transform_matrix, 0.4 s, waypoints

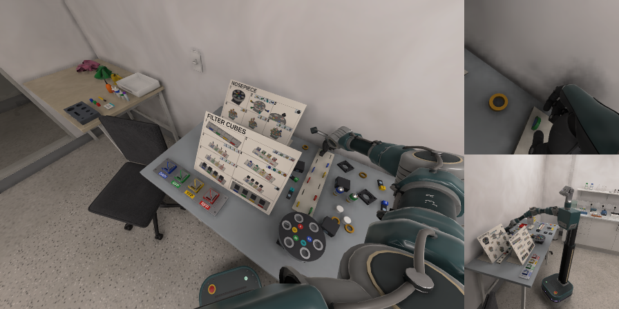R 543 -622 28, 0 0 -100, 67 -74 0, 22, tips 16 21 106, 17 73 107, 6 44 74, -10 40 66, -21 39 59. Base. Head -14 51. Camera 127 -25 679, 61 -15 -78, -24 -97 0
matrix: 0.744 0.669 0.004 0.543 0.669 -0.744 0.003 -0.622 0.005 0.001 -1.000 0.028; gripper: 0.022; thumb: 0.016 0.021 0.106; index: 0.017 0.073 0.107; middle: 0.006 0.044 0.074; ring: -0.010 0.040 0.066; little: -0.021 0.039 0.059
base: 0.000 0.000 0.000
head: -0.244 0.890

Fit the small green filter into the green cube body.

matrix: 0.743 0.669 0.004 0.543 0.669 -0.743 0.002 -0.622 0.004 0.002 -1.000 0.011; gripper: 0.020; thumb: 0.017 0.023 0.106; index: 0.017 0.071 0.107; middle: 0.006 0.044 0.075; ring: -0.010 0.041 0.066; little: -0.021 0.040 0.059
